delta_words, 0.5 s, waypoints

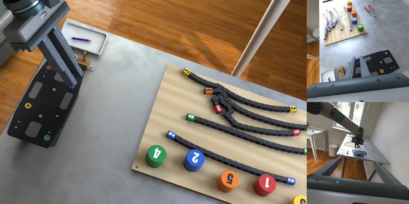R -465 596 703, 87 30 -40, -38 -12 -92, 128. L -25 750 527, 52 82 -26, -44 0 -90, 15. Camera 839, 16 83 53, 98 -19 0

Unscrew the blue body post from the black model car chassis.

R right 1 L down 3 away 1 cw 26
